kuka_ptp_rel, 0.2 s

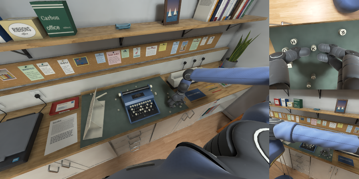R joints 85 82 -111 115 -66 -11 38, 511 -583 27, 0 0 -100, 13 99 0, 19, tips 0 -22 159, 15 20 160, -15 20 160. Torso joints 781. Base. Head -20 45. Camera 130 -37 799, 66 -24 -71, -34 -94 0

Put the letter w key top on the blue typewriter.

PTP_REL {A1 0.02, A2 0.05, A3 0.03, A4 -0.03, A5 -0.03, A6 0.03, A7 -0.07}
GRIP(12.1)
SET_thumb({thumb_x 0.0, thumb_y 4.3, thumb_z 0.1})
SET_index({index_x 0.0, index_y -4.6, index_z -0.8})
SET_middle({middle_x 0.0, middle_y -3.5, middle_z 0.1})
